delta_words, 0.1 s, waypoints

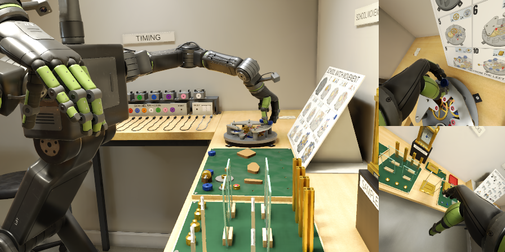R -178 90 472, 0 100 0, 93 0 -36, 96, tips 15 -12 123, 21 106 124, 4 106 125, -13 107 122, -28 104 102. L 285 278 1298, 0 100 -1, -74 0 -68, 24, tips 15 -27 125, 24 -67 126, 6 -66 125, -10 -40 66, -22 -39 60. Base. Camera 344, -1 21 98, 100 5 0

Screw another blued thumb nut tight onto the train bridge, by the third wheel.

R right 0 L right 1 ccw 27 close 1t500500500i501500500m500499500r500500499l500500500 B500500500
